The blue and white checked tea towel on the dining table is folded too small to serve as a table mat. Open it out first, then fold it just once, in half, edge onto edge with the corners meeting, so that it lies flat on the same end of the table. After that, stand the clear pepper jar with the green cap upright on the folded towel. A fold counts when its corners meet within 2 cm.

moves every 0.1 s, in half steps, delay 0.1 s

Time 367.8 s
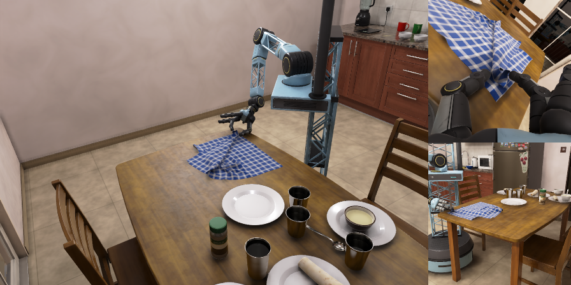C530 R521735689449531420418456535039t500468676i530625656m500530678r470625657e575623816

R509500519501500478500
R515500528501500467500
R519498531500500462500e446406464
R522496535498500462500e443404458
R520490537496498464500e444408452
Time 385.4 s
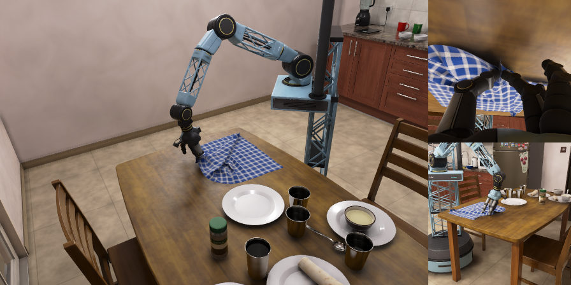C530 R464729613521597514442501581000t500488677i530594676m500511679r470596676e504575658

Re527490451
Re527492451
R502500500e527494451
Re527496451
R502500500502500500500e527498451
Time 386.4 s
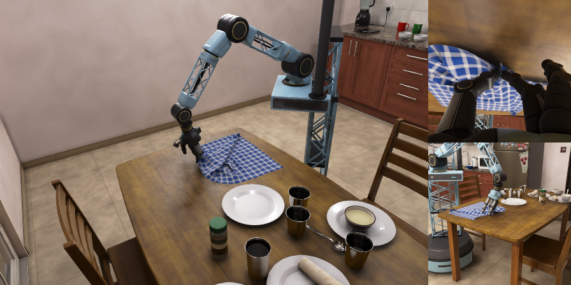C530 R464729613521597514442501581000t500488677i530594676m500511679r470594676e517573634

R500502502e529508453
R502500502498500502500e528502461
R507496503495502509500e527482482
R513492504491504518500
R519488505488508526500
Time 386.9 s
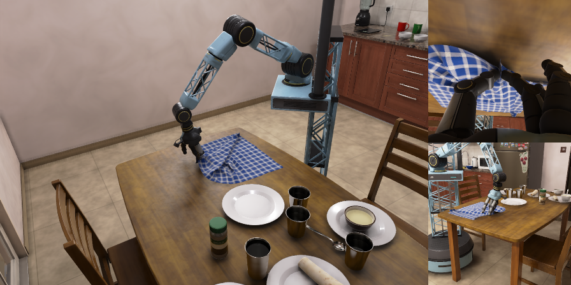C530 R464729613518598512442500582000t500488677i530594676m500511679r470594676e524570627

R523486506485510531500t500510496
R526486508483510533500
R526486508481508535500
R526486508481508535500
R526486508481510535500
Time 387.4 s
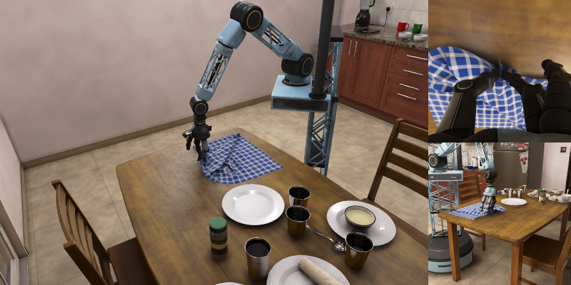C530 R469726614491600498449497586000t500488677i530594676m500511679r470594676e532555634

R524486508481510533500
R528484510481512533500
R537472515479514534500t500511496m500483493
R551460518479516532500t500512495m500481492
R564446522482518527500t500514494m500479490
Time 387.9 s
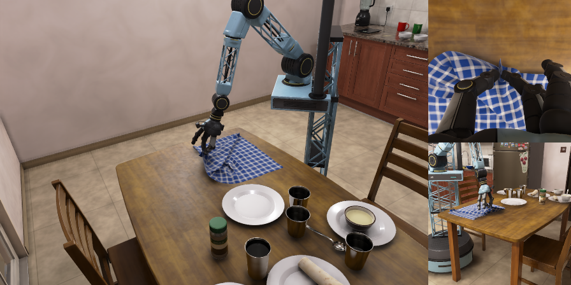C530 R476720617461591485459498591000t500488677i530594676m500511679r470594676e532546650

R577440524485522523500t500515493m500476489
R587438523493524521500t500516493m500474488
R588444519501524522500t500517492m500473487
R579456512509522521500e581476447
R568468508515522520500e559490452
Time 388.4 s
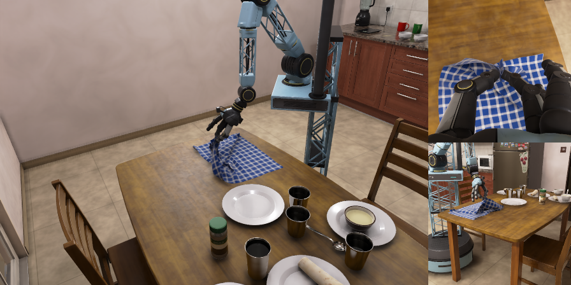C530 R496705622441580488477498597000t500488677i530594676m500511680r470594676e549535647

R561478505520520521500e539506449
R563484500522520525500e535522428
R560492495521520529500
R556496493517518532500
R551502492515518534500
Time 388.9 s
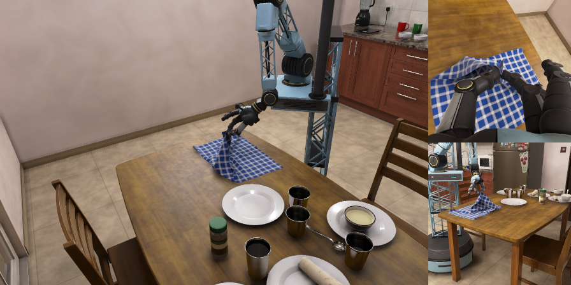C530 R511700624425566511496479598000t500489676i530594676m500511680r470594676e558541630

R551506490515520534500
R552512484515524532500
R554516481515526528500
R557522479514530526500
R559528477512532524500
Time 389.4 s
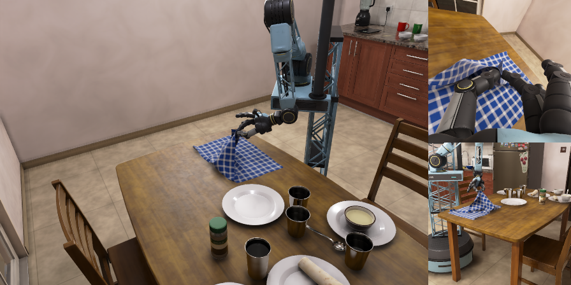C530 R524701622415541533521469593000t500489676i530594676m500512680r470594676e566559605

R562536472507536521500
R564540468502538516500
R569548463501538508500
R572558458504536501500
R573568452501534496500
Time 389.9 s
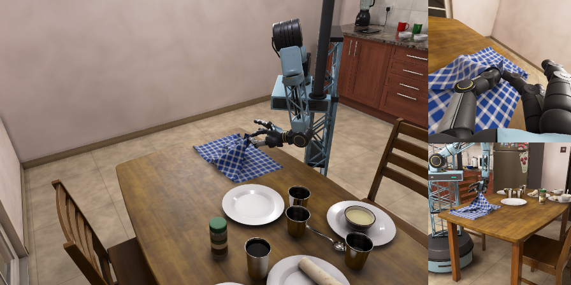C530 R541710615425528560552469579000t500489676i530594676m500512680r470594676e570580589

R573574450497530496500
R569574451492524501500
R566572453489516506500
R556564459485510510500
R547556466487506510500
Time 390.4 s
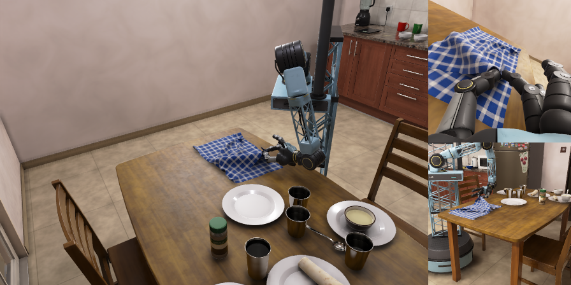C530 R559727603439529573568473568000t500489676i530594676m500512680r470594676e575599580

R538546474489504508500
R531538477491504505500t500515493m500473486
R522524484t500514494m500475488
R509512495496500503500t500510496i500499500m500482492r500499501
Rt500508497m500484493
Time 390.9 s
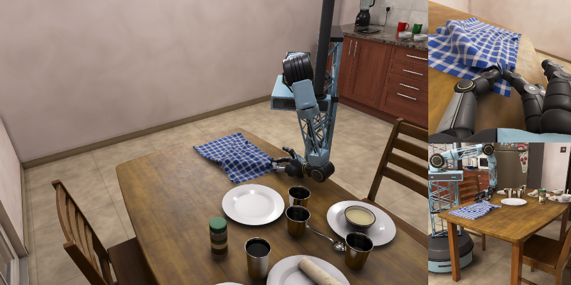C530 R567737597439530573572482567000t500489676i530594676m500512680r470594676e580607576

R500498500
Ri500501500
Rr500501500
hold
Rt500504498i500505498m500489495r500505497
R500498500t500492499i500516491m500503497r500516491
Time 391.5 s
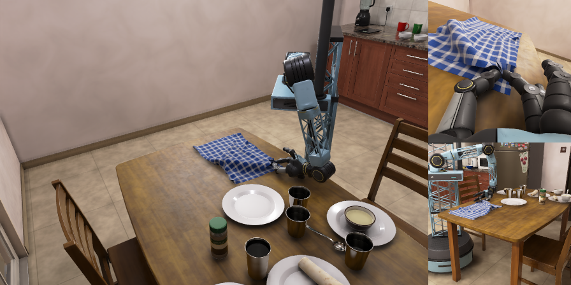C530 R567737597439531573572483568000t500489676i530595676m500512680r470595676e580607576

Rt500481500i500521488m500515498r500517491
Rt500479500i500520487m500519499r500521486
R500498502i500515488r500515488
Ri500510492r500512490
hold
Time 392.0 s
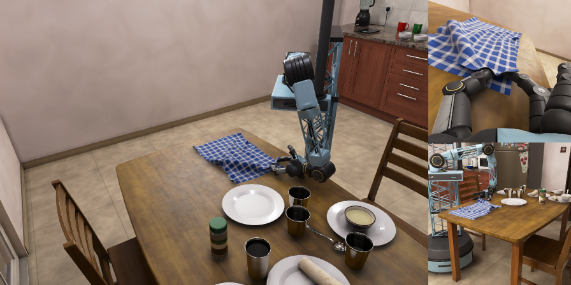C530 R567736597439531573572483568038t500469676i530622659m500530678r470621659e580606576

hold
hold
R500500500
R508500489
R520500475
R531496465
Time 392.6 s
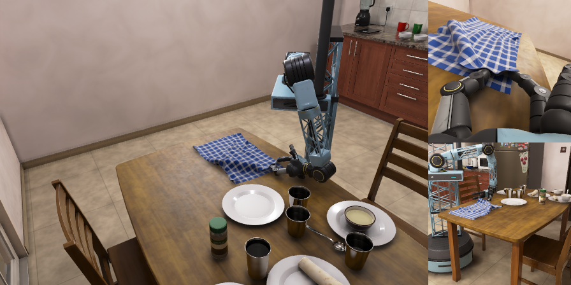C530 R568736595439531573572483567040t500467676i530625657m500531678r470625657e581607576

R536490460
R534476460
R531464463
R516444473e515460508
R499428482e502442516
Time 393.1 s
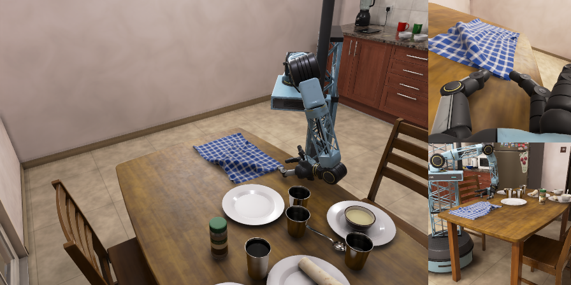C530 R576729585439531573572483568040t500467676i530625657m500531678r470625657e586604576

R477428494499494492500e484424527
R460446502495486483500
R451464508494478475500
R447472510493476471500
R445474511491476469500
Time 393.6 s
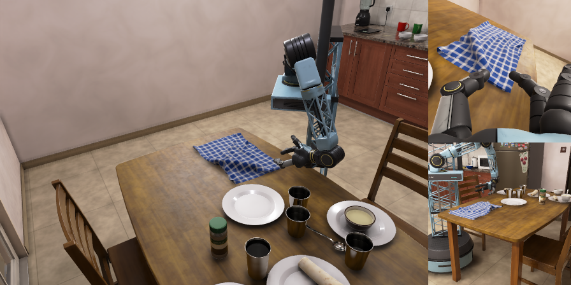C530 R566717585436543563559475577040t500467676i530625657m500531678r470625657e578584585

R443476511491476469500
R443478513491476471500
R443480513491476471500
R441482513491476471500
R441486513491476471500
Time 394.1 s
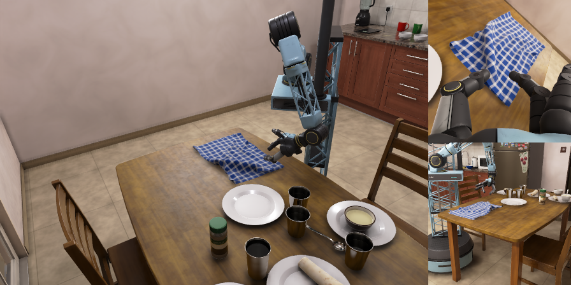C530 R552712588438564546534469589040t500467676i530625657m500531678r470625657e564565601

R439490514491476471500
R439496514491476469500
R440500516491476469500
R440506517491476469500
R442510515491476471500
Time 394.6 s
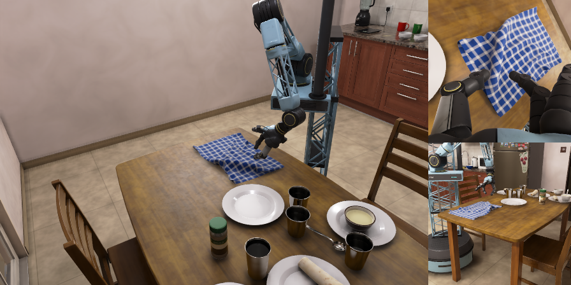C530 R537712591450582528506471595040t500467676i530625657m500531678r470625657e550553621

R442510515491476471500
R442510515491476471500
R440510517491476469500
R440512517491476469500
R440512516491476469500
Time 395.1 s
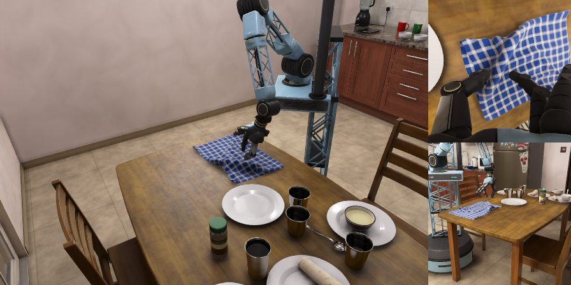C530 R523716595469594514479479596040t500467676i530625657m500531678r470625657e535549641

R440512516491476471500e441506578
R442512515491476471500e447510573
R444512515491478471500e446516569
R445512513492478473500e438528572
R451510512492482477500e442532568
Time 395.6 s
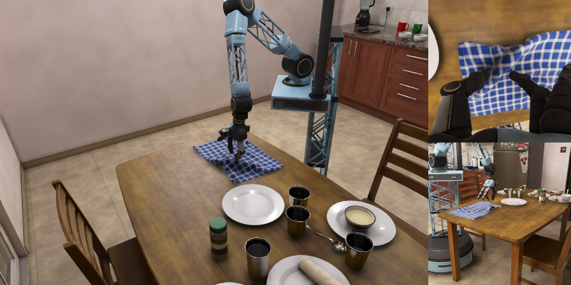C530 R509719598491600503457494590040t500467676i530625657m500531678r470625657e520552659

R465508510495486483500
R479504505496490488500
hold
hold
hold
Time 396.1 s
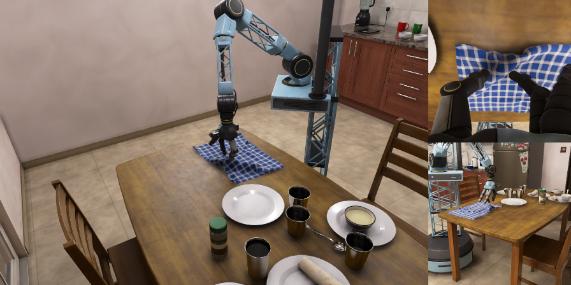C530 R504720599500600499450501587040t500467676i530625657m500531678r470625657e512558669

hold
R511500506500494500500t500498500m500502500
R524502510500486500500t500494500m500505500
R535504515500480502500t500491500m500508500
R535504515500478502500t500489500m500510500
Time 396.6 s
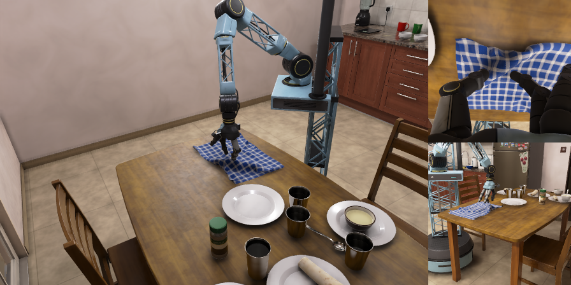C530 R508720601500600499443501582049t500463676i530625657m500535678r470625657e513557669

R537502516500478500500t500488500m500511500
R535502517500478500500t500488500m500512500
R535504517500478500500t500488500m500512500
R537506515500478500500t500488500m500512500
R535506515502478500500t500489500m500510500
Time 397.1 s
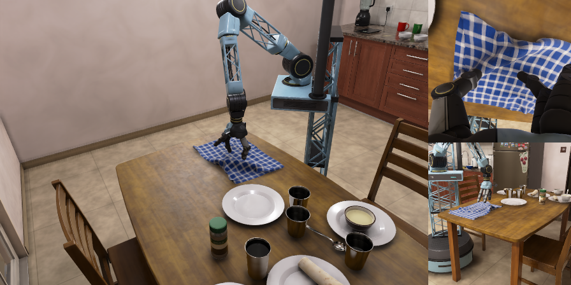C530 R517721604499600499428500570083t500446676i530625657m500553679r470625657e515554668

R535508517502478500500
R535508515500478500500
R535510517500478500500
R533512515500478500500e508498485
R533514515500478500500e507500483
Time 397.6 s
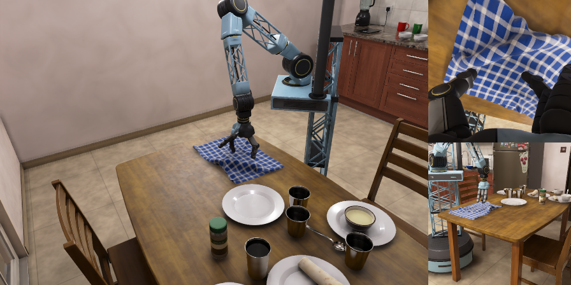C530 R526724609499600500416500554096t500439676i530625657m500559679r470625657e517554666

R532516513500478500500e505502481
R533518515502478500500e501504482
R528518514500480500500e501506482
R524516512500484500500e501506484
R515510508500490500500e500504490
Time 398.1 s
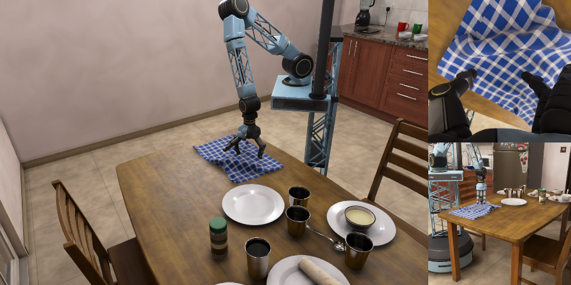C530 R533728612499600499408500539096t500439676i530625657m500559679r470625657e518555661

Re499502496
R500500500
hold
hold
hold
R500518500
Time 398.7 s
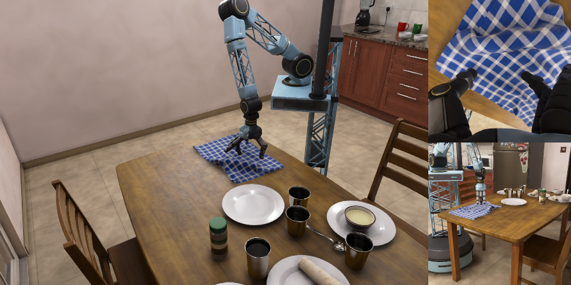C530 R534729612499600500407500537096t500439676i530625657m500559679r470625657e518555660

R500536498
R496542490
R491530481500502500500
R490516473500504500500
R485506466500504500500
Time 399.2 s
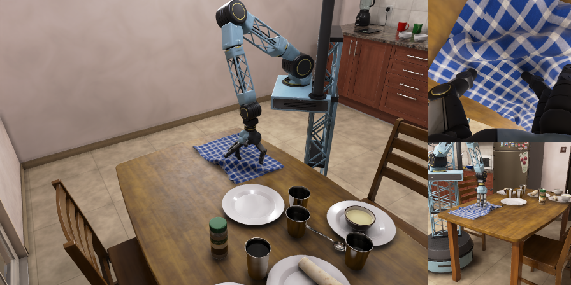C530 R532736609500600500408500538096t500439676i530625657m500559679r470625657e514562655

R484500460500504500500
R482498460500506500500
R482498462500506500500
R478500463498506500500
R476500465498512500500
